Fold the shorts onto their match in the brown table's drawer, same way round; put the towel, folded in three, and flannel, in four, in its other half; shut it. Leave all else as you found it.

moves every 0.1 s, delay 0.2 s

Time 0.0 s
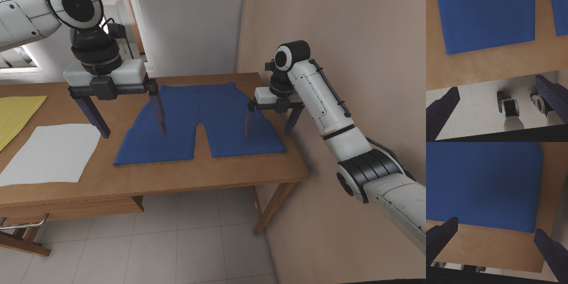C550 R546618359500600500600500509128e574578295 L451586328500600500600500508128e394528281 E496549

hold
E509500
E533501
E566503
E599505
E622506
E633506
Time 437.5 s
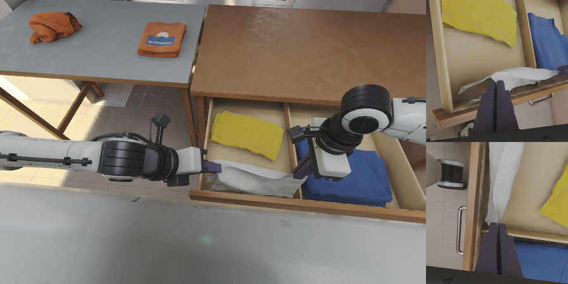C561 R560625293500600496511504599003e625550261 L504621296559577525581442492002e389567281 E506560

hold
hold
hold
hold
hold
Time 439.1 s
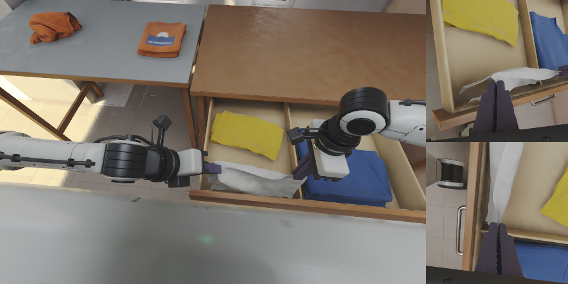C561 R560628293500600495511505599003e625551260 L504625296557579524582443491002e390568282 E506560

R503518501 L501520501499501504500
R501517503497499500500 L500519505499501504500
R502516506496500500500 L501517507499501503500
R502515511495500501500 L501516511500501503500
R502514514495500501500 L502515514500501503500
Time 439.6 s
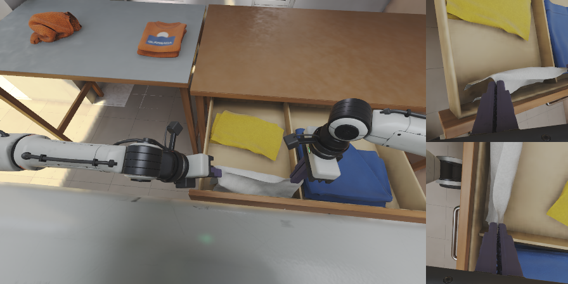C561 R562638295499599490511510599003e624554261 L504635298552583521585449491002e395571284 E506560

R502513517496500501500 L502514516499500503500
R502513518496500500500e489503514 L502514517499500504500e511497511
R502514517496500500500 L502514517499501504500
R503514516496500501500 L502514517499501503500
R503514515496500501500 L502515516499501503500
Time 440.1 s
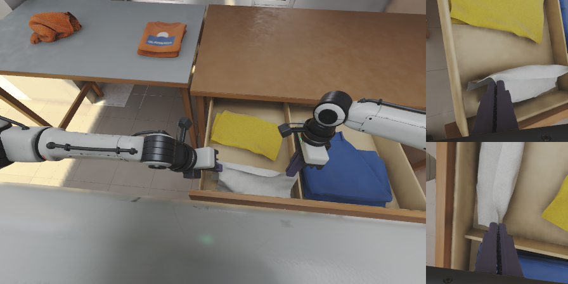C561 R563646303498598480511520597003e617557268 L505644307547586519588454490002e400571289 E506560

R502513516497500500500 L502514515499501503500
R502513516497500500500 L502514515498501503500
R502513516497500500500 L502514515498501503500
R502513516497500500500 L502514516499500504500
R502512516497500500500 L502513516499500503500
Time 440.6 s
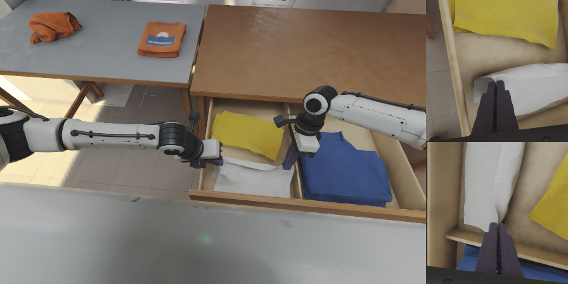C561 R564653312497596473510527596003e610562275 L507652315542589516591459490002e406571292 E506560

R502511516498500500500 L502513516498501503500
R502511516498500500500 L501513516497501503500
R502510516498500500500 L502512516497501503500
R502509515499500500500 L502512516497502502500e515497508
R502508514499500500500 L501510514498501502500
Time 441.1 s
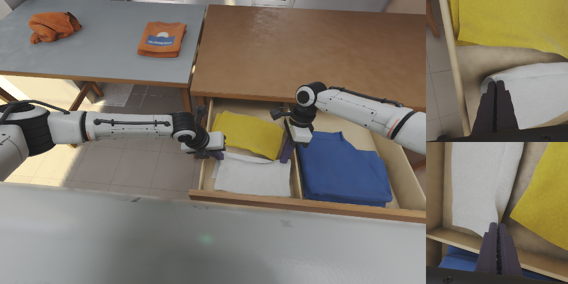C561 R565659321497594467510533594003e599566281 L508659324537592511593464490002e414572296 E506560

R501506511 L501508512498501502500
R500503508500500500500 L501505508
R501502505 L500503505
hold
L500500501
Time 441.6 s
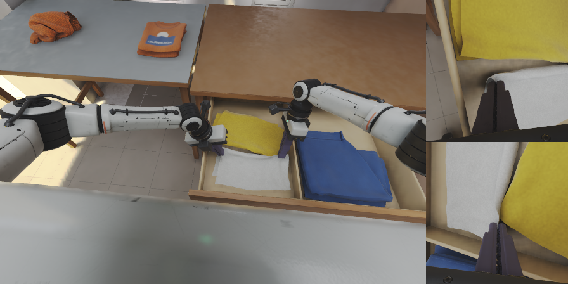C561 R566662326496594466510534593003e592567284 L508663329535593507593465490002e420571298 E506560

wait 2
L500500500
hold
R500500501 L500500500499500501500
hold
L500500500500500500500
hold
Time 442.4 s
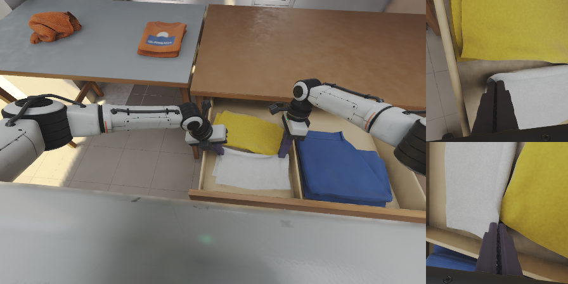C561 R566662326496594466510534594003e592567285 L508663330535594507593466490002e420571298 E506560

hold
hold
L500499502
L500498503
L500497505
L500498506
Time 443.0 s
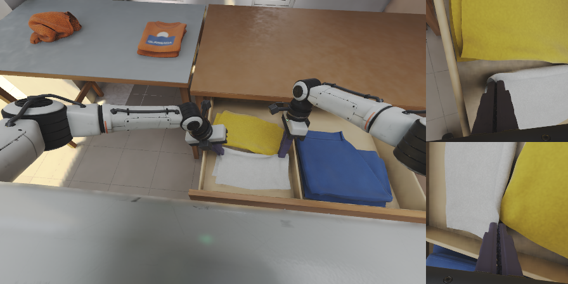C561 R566662326496594466510534594003e592567285 L508662330535593507593466490002e420571298 E506560

L499499508
L499501508
L499503506
L499504504
L499503503
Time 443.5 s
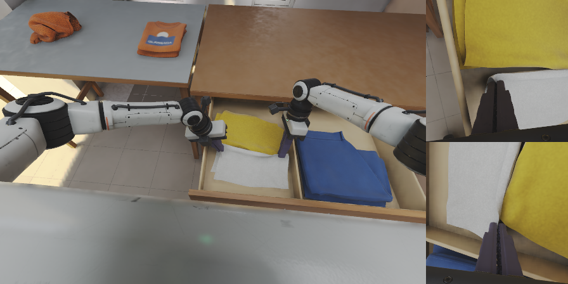C561 R566662326496594466510534594003e592567285 L508662334535593507593466490002e421571299 E506560

L500502502
hold
hold
hold
R500500500499500500521 L500500501500500501513
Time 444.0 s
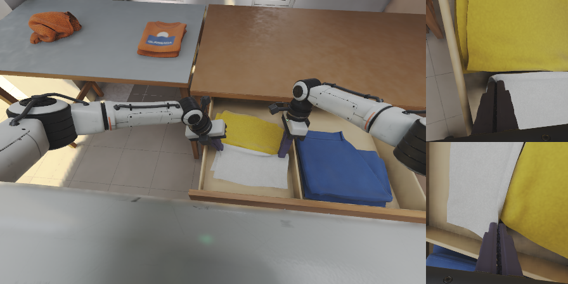C561 R566662326496594466510534594003e592567285 L508663335535593507593466490002e422571299 E506560

R499499500
R499499500
L499500500
hold
hold
hold
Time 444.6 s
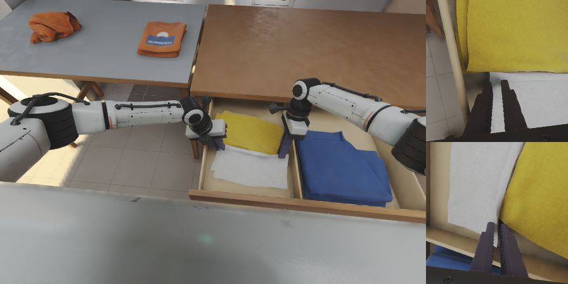C561 R566662326496594466510535593024e591567285 L507663335534594507594466490015e422571299 E506560

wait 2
R501498504501500500503 L498497499500500502500
R501495508502500500508 L497493498500500506500
R501490510503500500500 L495487497501501509500
R501486510504500500513 L495482496501501510504
R501481509 L495478495501500508500
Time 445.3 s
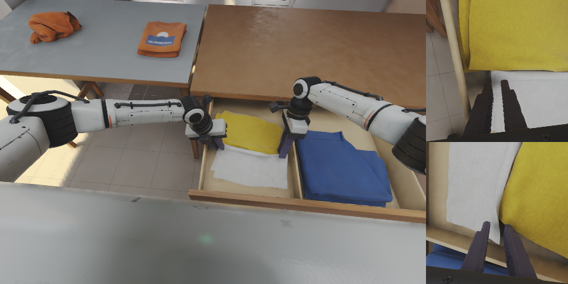C561 R566660328496594467510533594024e591566285 L507661334529595507595472490015e424569300 E506560

R499478508502500499505e508486502 L497476493502499506509e502483507
R498477505502498499500e509484501 L497477492502500505500
R498478502503494500506 L497478491501500505514
R498479500502489500500 L498479488501500503500
R498480499502486500505 L500480485501500502511
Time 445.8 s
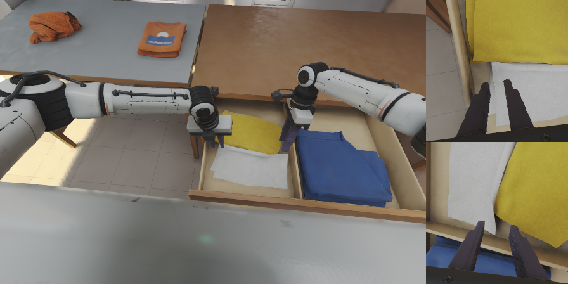C561 R566649332498596473508527596048e597559286 L504649331516598510598485489033e424561304 E506560

R497482498502484500500 L501482483
R498485496502483501504 L502485483500500502507
R497488497503484503500 L502489484
R497492498504486505503 L502491486500501501505
R497494498505487507500 L502493487500501501500
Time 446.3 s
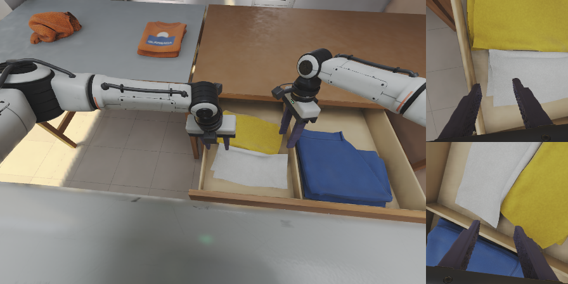C561 R564640331504597478481522595057e601555284 L505640322513598512599489489052e423557305 E506560

R497495498506488509504 L503495487500501501504
R497495498506488510500 L504496488500502501500
R497496498506488510503 L504496489500502501505
R497497498506488509500 L504496489
R497497498506488509500 L504497490500502500503
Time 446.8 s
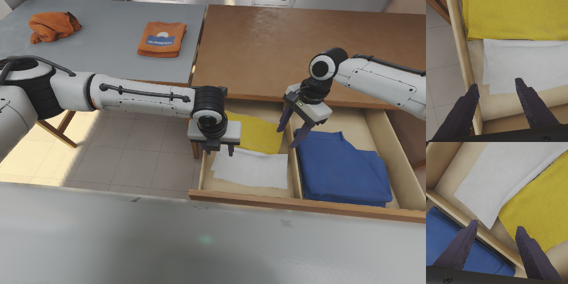C561 R563636330493599488456507589067e611554277 L506636316511599512599490486067e424557306 E506560

R497498497505489508500 L504498492e505496502
R497499498504492507503 L504499494e505497502
R498499499503494505500 L503500496500501500500
R500500499502497503500 L501500498
R499500499 L501500499
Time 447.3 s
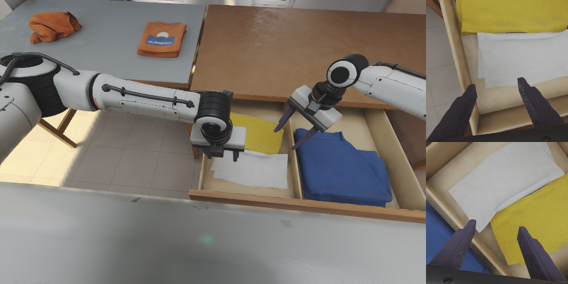C561 R561635329480598496439492579070e616554271 L508635311511599512598491484069e426556306 E506560

hold
R500500500500499500500 L500500500
hold
hold
R497500500499498500500 L504501499500500501500
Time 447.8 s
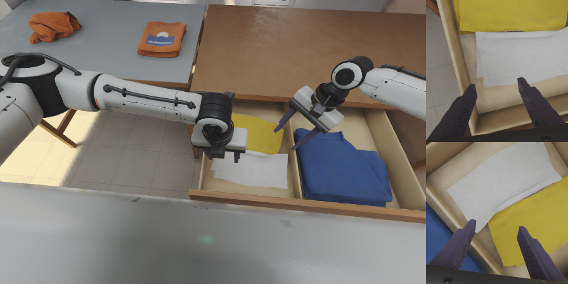C561 R561635329479598496437489577070e617554271 L509635311511599512598491484069e427556306 E506560

R494501500499495500500e495497507 L509502498
R490503500498490500500 L514504497501501502500
R488504500497487500500 L518507497502501502500
R485507499497485500500 L521510497503501503500
R484510499497485499500 L520512497503501503500
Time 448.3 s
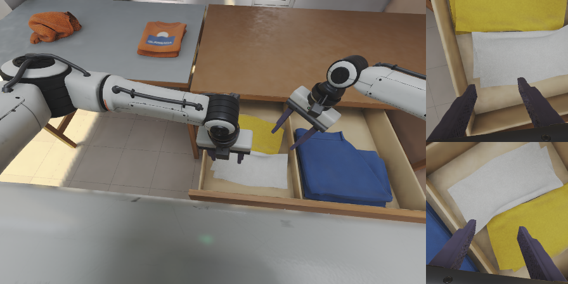C561 R558636329479597491429491570070e613555275 L513636310509599513598493483069e434558307 E506560

R484512499497485499500 L519513496503501502500
R483513500497484499500 L519514497502501502500
R482515499497484499500 L519515498502501502500
R482517499497485499500 L518517498
R480521498498487499500 L518519498501500501500
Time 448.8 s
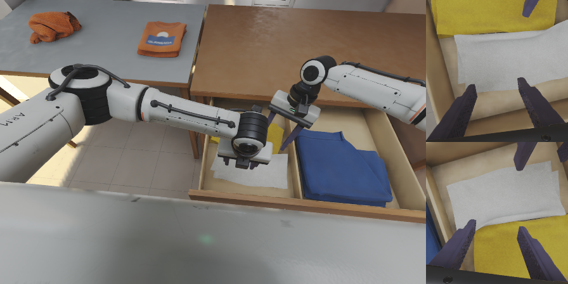C561 R549642328485597480412496547070e600559284 L524643308504598517598499481069e449562305 E506560

R478525498499488499500 L518522498e522509491
R481528497499488499500 L515525499e518509491
R486529496499488499500 L511527500
R492527495500493499500 L505525500
R497522496 L502521500
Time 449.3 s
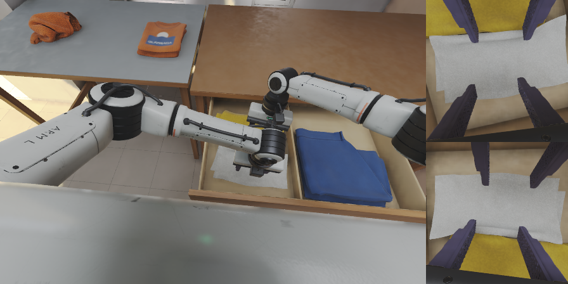C561 R539655327492596473403499524070e584566288 L533655308502598518598501481069e460568300 E506560

R499515498 L500515501
R499510499 L500510501
R500505499 L500505500
hold
hold
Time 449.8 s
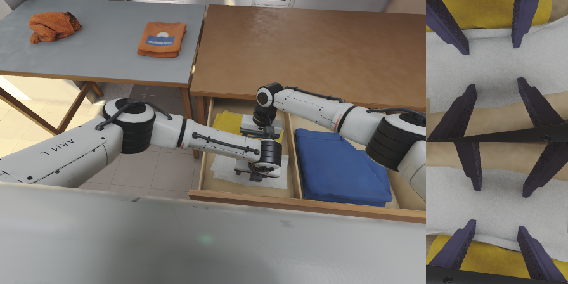C561 R537664325494596473402500520070e581569288 L534665308503598518598501481069e461572297 E506560

hold
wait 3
L499500501
hold
hold
hold
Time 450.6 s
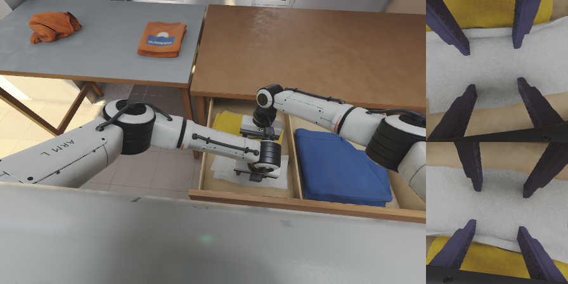C561 R537664325494596473402500520070e581569288 L533664308503598518598501481069e461572297 E506560

R500502500 L501501500
R500505500 L501504500
R500506500 L500505500
R500505500 L500504500
R500503500
L500501499
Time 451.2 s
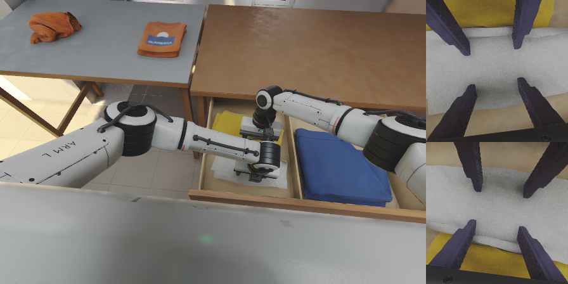C561 R537666325494596473402500520070e580570287 L534666308503598518598501481069e461573297 E506560

R500501500 L500501500
L500502500
R500502499
L500501500
L500501500
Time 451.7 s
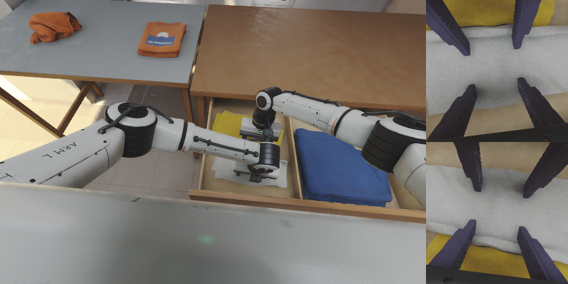C561 R537667325494596473402500520070e580571287 L534667308503598518598501481069e462573296 E506560

R500501500 L500502500
L500503501
R500502500
R500501500500500500495 L500502500500500500496
R500502499
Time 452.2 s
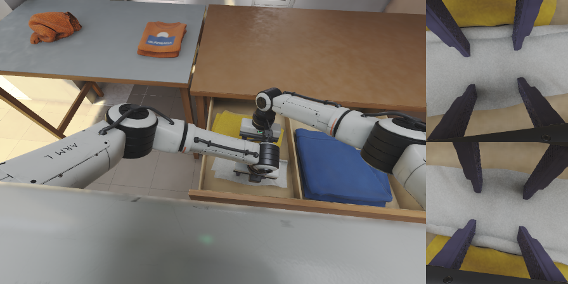C561 R537668325494596473402500520070e580571287 L534668308503598518598501481069e462574296 E506560

hold
L500502500
L499502500500500500500
hold
L499503501
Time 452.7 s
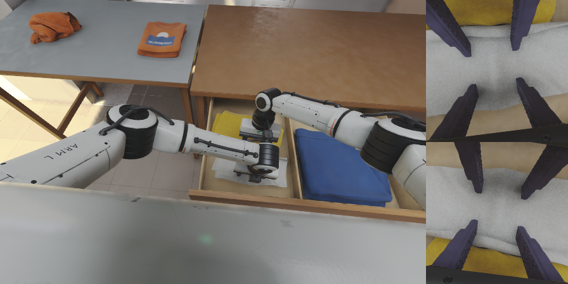C560 R537668325494596473402500520065e580571287 L534668308504598518598500481065e462574296 E506560

hold
R500503499 L499502500
hold
hold
R500502500
L499503501
hold
hold
R500503499 L499502500
hold
R500502499
L499503501
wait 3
L499502500
R500503500
L499503501
hold
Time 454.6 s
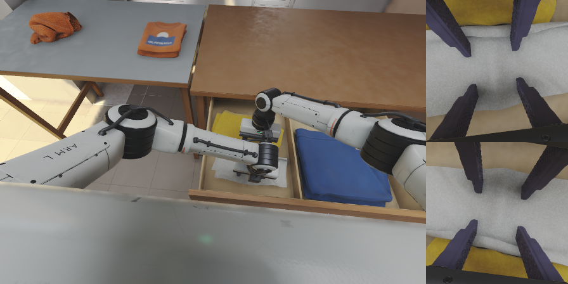C560 R537668325494596473402500520065e580571287 L534668308504598518598500481065e461574296 E506560

hold
R500502499
hold
hold
hold
R500503500
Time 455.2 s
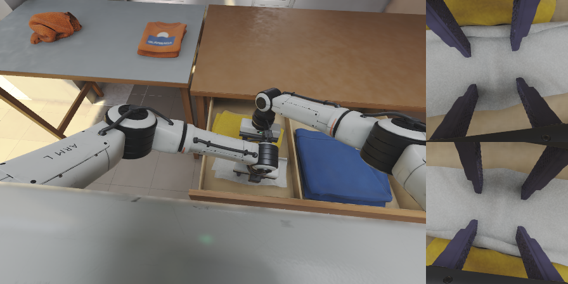C560 R537668325494596473402500520065e580571287 L534668308504598518598500481065e461574296 E506560

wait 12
R500502500
hold
R500503499
hold
hold
hold
R500502500500499500495 L499502500500500501495
L499503500
R500503499
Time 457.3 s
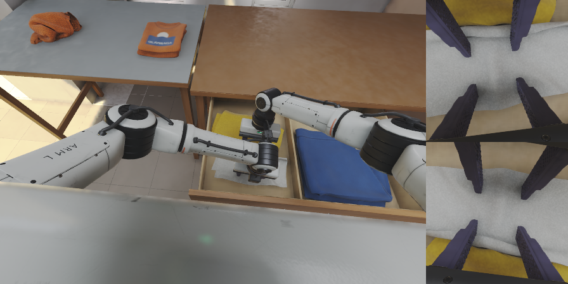C560 R537668325494596473402500520065e580571287 L534668308504598518598500481065e461574296 E506560

hold
L499503501500500500497
hold
hold
hold
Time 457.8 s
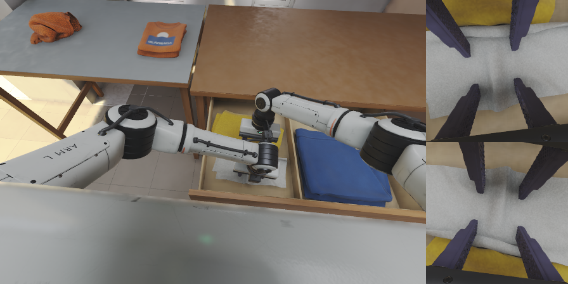C560 R537668325495596473402500520060e580571287 L534668308504598518598499480058e461574296 E506560

hold
hold
R500503500499500500495 L499503501500500501497
hold
hold
hold
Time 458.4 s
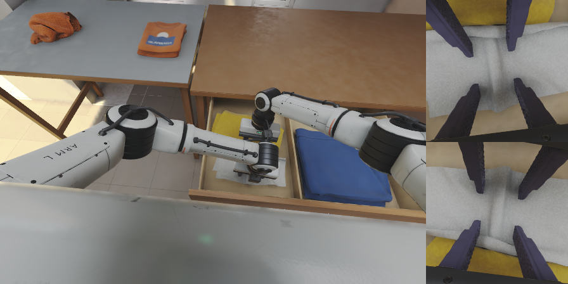C560 R537668325495596473402500520055e579571288 L534668309504598518598500480058e462574296 E506560

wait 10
L498504501
hold
L498503501
hold
hold
hold
R501502500
hold
R501503499
hold
hold
hold
hold
L498504501
hold
hold
L498503500
hold
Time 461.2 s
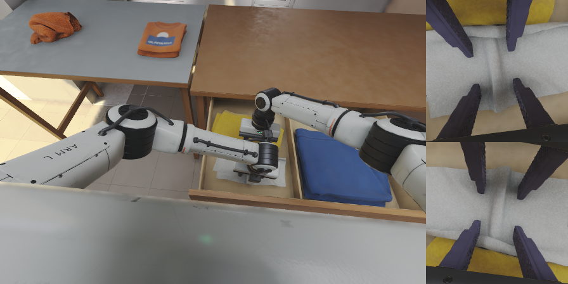C560 R537668325494596473402500520055e579571287 L534668308504598518598500480055e462574296 E506560

hold
L499504501
hold
L498503501
hold
R500504499
hold
R501503499
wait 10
R501503500500500500495 L499504501500499501495
hold
L498503501
hold
R501503499500500500497
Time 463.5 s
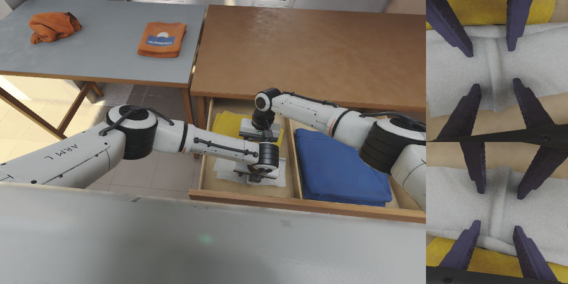C560 R537668325494596473402500520051e579571287 L534668309504598518598500481055e462574296 E506560

hold
R501503499500500500497 L499503501501500501495
hold
hold
hold
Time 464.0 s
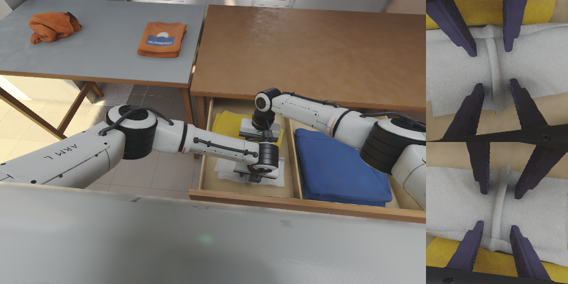C560 R537668325494596473402500520045e580571287 L534668309504598519598500481045e462574296 E506560

hold
hold
hold
hold
L498502500
hold
L499503501
hold
hold
hold
R500503499500500500495 L499503501500500500495
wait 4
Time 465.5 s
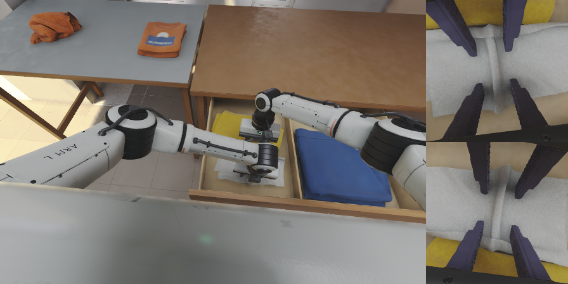C560 R537668325494596474402500520040e580571287 L534668308504598518598499481042e461574296 E506560

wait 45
R501503500499500500495 L499502500500500501495
hold
L499503501
hold
R501503499500500500497
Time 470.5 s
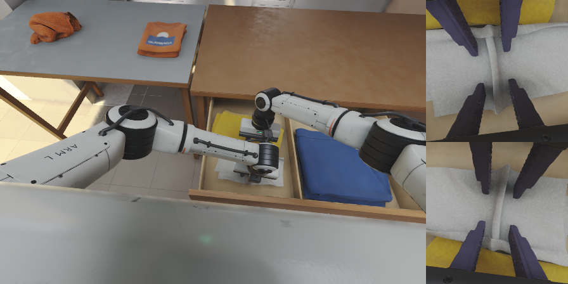C560 R537668325494596473402500520035e579571287 L534668308504598519598500481035e462574296 E506560

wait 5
R500504499500500500503
hold
R501503499
hold
hold
